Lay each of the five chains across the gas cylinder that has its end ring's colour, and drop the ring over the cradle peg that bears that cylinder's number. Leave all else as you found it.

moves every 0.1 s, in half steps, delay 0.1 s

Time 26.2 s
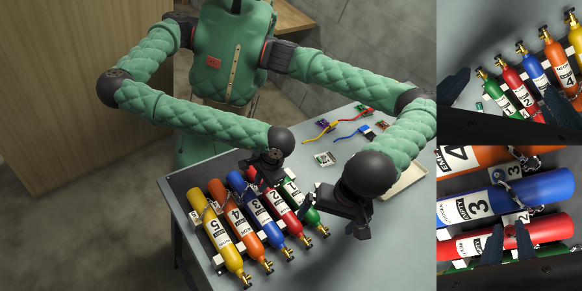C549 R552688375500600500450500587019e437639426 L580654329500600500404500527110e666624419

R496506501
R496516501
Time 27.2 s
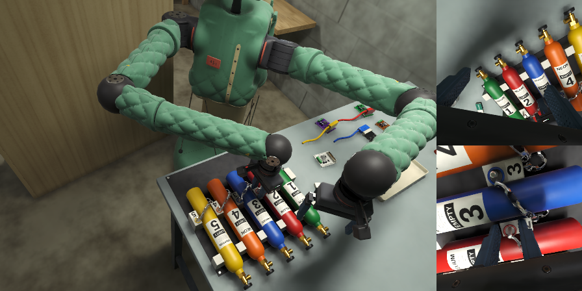C549 R553695375500600501450499587027e437643425 L580654329500600500404500527110e666624418

hold
R499476503
R498454507
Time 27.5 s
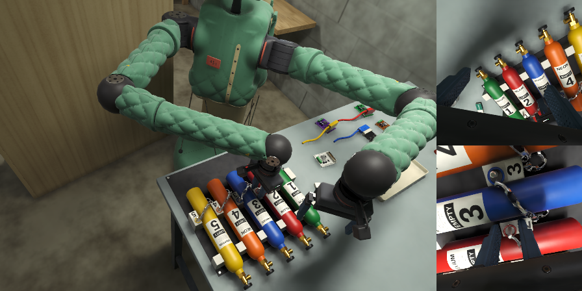C549 R553695375500600501450499587027e437643425 L580654329500600500404500527110e666624418

R499446532e499476503
R499452560e491476505
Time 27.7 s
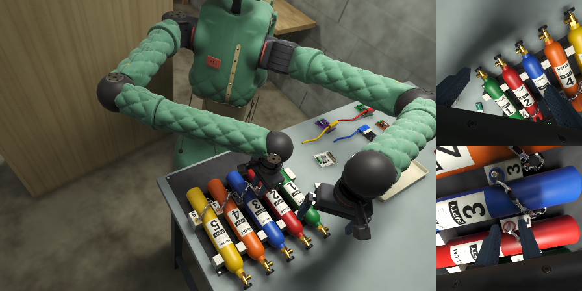C549 R553691375500600501450499587027e437641425 L580654329500600500404500527110e666624418

R502470585498502501500e485490506
R504492601e481504505
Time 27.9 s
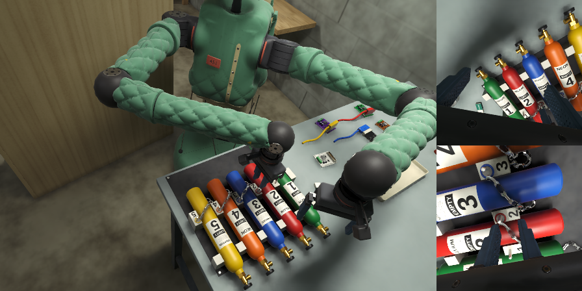C549 R553686381500600500450500587027e435637426 L580654329500600500404500527110e666623418

R503502606e482504504
R501504606e484504504
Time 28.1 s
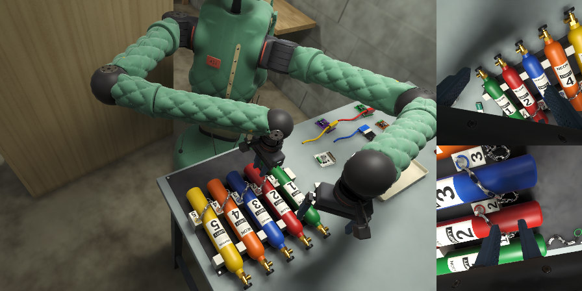C549 R553685391500600500451500587027e432637427 L580654329500600500404500527110e666624418

R502508608500502500500e488508502
R503510606e494510500
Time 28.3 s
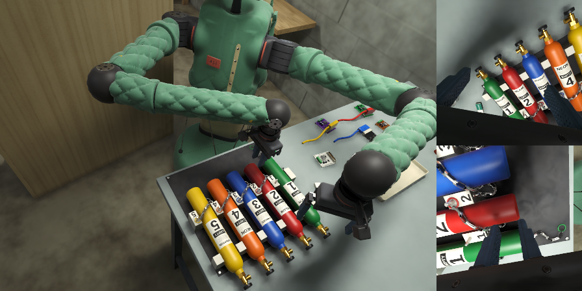C549 R553686402500600499451500587027e430636428 L580654329500600500404500527110e666624418

R503516606e497514499
R502516597e499512498
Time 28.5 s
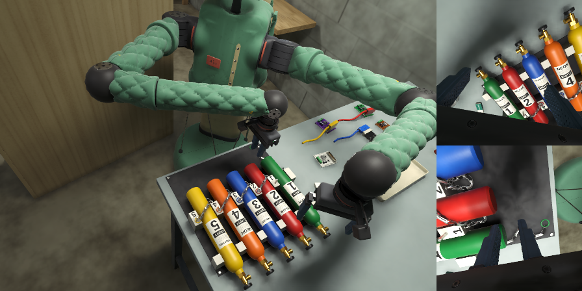C549 R554687414500600499452501587027e429636428 L580654329500600500404500527110e666624418

R501516577502502499500
R500510551
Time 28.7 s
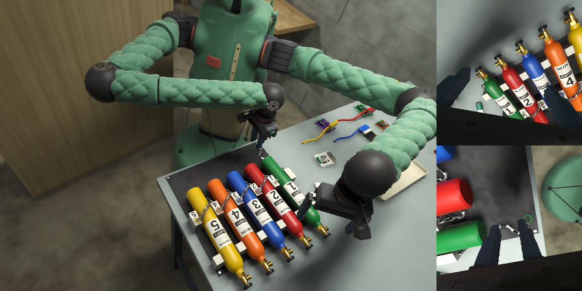C549 R554690424500600499452501587027e429636428 L580654329500600500404500527110e666624418

R500504530
hold
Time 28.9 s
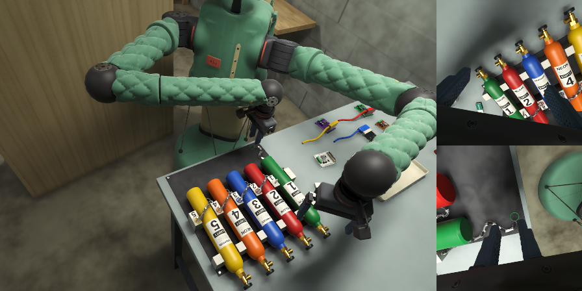C549 R554691430500600499452501588027e429637428 L580654329500600500404500527110e666624418

hold
hold
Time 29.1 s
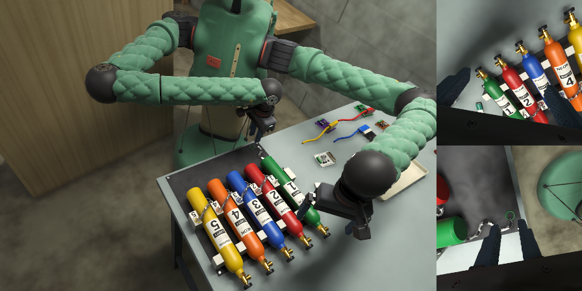C549 R554691431500600499452501588027e429637428 L580654329500600500404500527110e666624418

R499518503500502500500
R499540503500504500500
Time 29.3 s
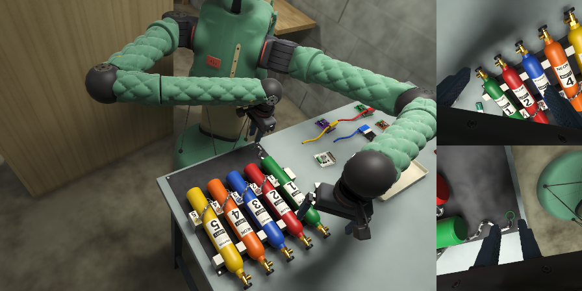C549 R554691431500600500452500588027e429637428 L580654329500600500404500527110e666624418

R499552503500506500500
R499554503500506500500
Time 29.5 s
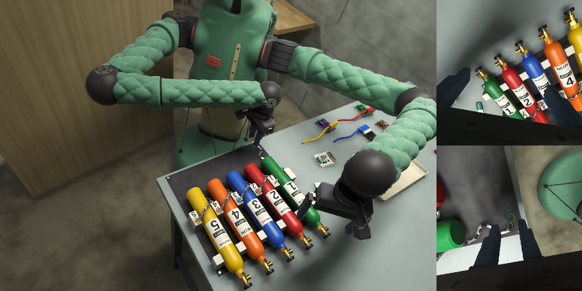C549 R554695431500600500454500589027e429640428 L580654329500600500404500527110e666624418

R499546503
R500532504
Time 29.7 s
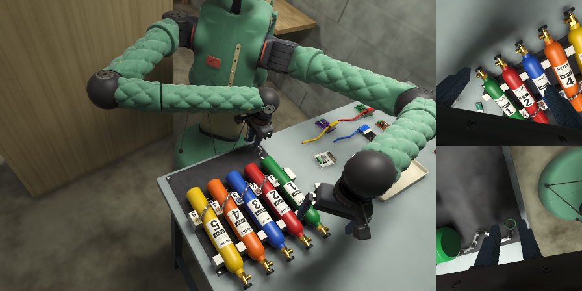C549 R554702431500600500456500590027e429643427 L580654329500600500404500527110e666624418

R500514504500500500500
R499502503
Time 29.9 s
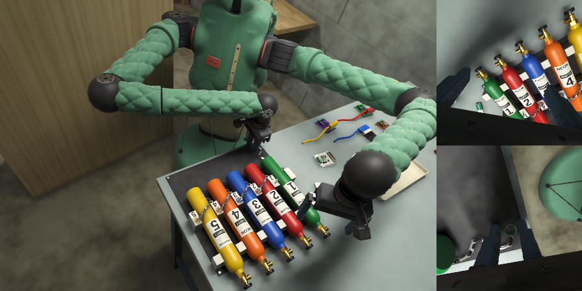C549 R554706431500600500456500590027e429646427 L580654329500600500404500527110e666624418

R499498503500500500474
hold
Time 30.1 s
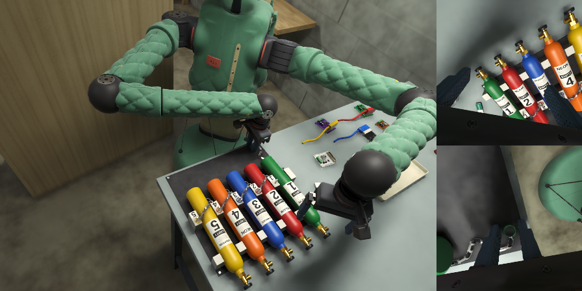C549 R554706431500600500456500590026e429646427 L580654329500600500404500527110e666624418

hold
hold
